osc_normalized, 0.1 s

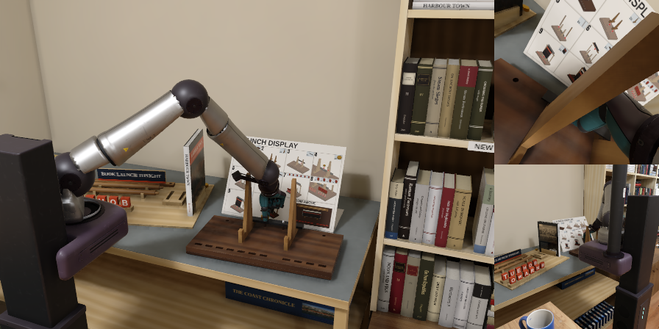R 561 -342 70, 0 6 -100, 99 10 0, 9, tips 15 30 124, 15 63 125, 6 44 63, -10 43 56, -22 42 51. Base. Camera -788 -826 802, 86 35 -36, 38 -93 -1

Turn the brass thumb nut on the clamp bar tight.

[0.001, 0.001, 0.006, 0.000, 0.000, 0.000, 0.88, -0.017, -0.057, 0.016, -0.006, 0.054, 0.016, 0.000, 0.000, 0.000, 0.000, 0.000, 0.000, 0.000, 0.000, 0.000, 0.000, 0.000, 0.001]
